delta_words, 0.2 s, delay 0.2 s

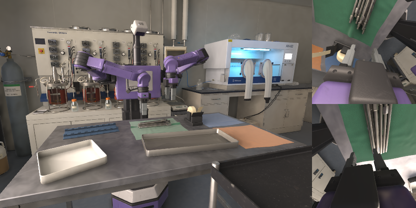R -78 256 1013, 0 100 -1, 28 -1 -96, 52. L 90 174 1054, 0 100 0, -52 0 86, 51. Base. Camera 330, 0 20 98, 100 0 0

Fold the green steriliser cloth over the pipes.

R left 17 down 1 away 10 tipaway 0 close 6 L left 33 down 36 away 15 cw 13 B500500500
